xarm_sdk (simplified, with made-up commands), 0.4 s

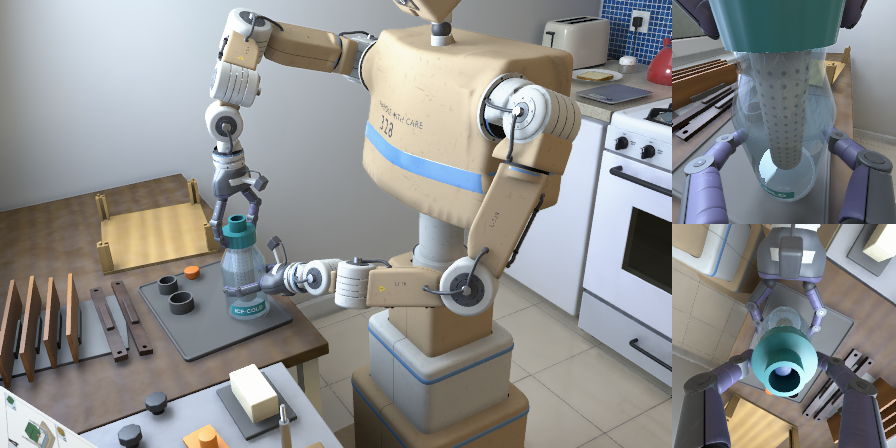R 425 -119 197, 0 -1 -100, 89 45 -1, 61, tips 0 -39 145, 0 39 146. L 424 -114 88, 40 -85 -34, -91 -42 0, 82, tips 0 51 146, 0 -48 146. Base. Camera 759 990 773, -40 -80 -45, -88 47 -4
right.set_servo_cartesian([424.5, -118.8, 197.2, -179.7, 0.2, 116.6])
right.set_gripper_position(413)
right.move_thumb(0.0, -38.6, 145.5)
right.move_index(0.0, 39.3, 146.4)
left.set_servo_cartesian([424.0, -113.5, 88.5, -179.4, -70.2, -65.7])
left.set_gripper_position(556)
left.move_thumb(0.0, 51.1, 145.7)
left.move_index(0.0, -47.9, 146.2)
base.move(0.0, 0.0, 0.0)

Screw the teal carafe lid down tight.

right.set_servo_cartesian([424.8, -118.5, 196.8, -179.7, 0.2, 104.1])
right.set_gripper_position(423)
right.move_thumb(0.0, -41.0, 145.6)
right.move_index(0.0, 41.5, 146.5)
left.set_servo_cartesian([423.9, -113.4, 89.0, -179.2, -70.3, -65.6])
left.set_gripper_position(455)
left.move_thumb(0.0, 13.9, 139.0)
left.move_index(0.0, 4.4, 130.3)
